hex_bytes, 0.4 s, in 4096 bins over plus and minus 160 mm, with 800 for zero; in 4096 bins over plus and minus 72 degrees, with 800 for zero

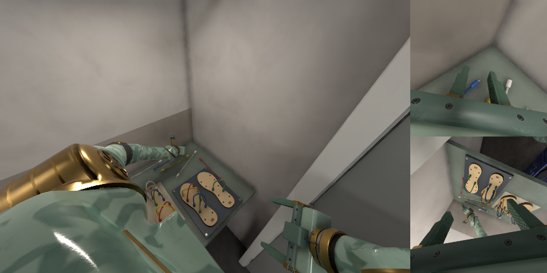R 175 401 136, -31 76 57, -37 46 -81, 100. L -161 647 680, 14 56 82, 99 -2 -16, 35. Base. Head 46 39. Camera 707, 0 63 78, 100 0 0

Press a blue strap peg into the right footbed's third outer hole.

8008008008008008001747DA7E085780F7F9816AE6800800800800800
